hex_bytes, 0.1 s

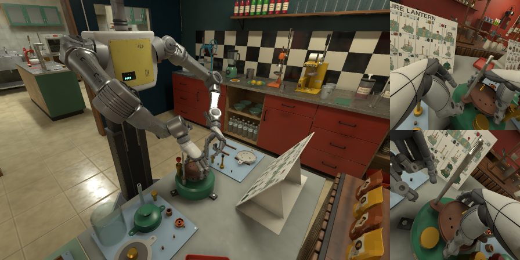R -1 598 699, -4 100 4, 75 6 -66, 104, tips 10 -3 135, 32 116 130, 3 121 128, -20 119 124. L 75 557 770, -53 63 -57, -74 -1 67, 25, tips 14 -22 134, 17 -80 135, 7 -47 80, -11 -44 71. Base. Camera 700, 0 48 88, 100 0 0

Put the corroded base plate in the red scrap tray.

80080080080080080021F8008008008008008008008008007F47F98048017FF8408117F67FFC627FC7DF802801823800800800800800800800800800800
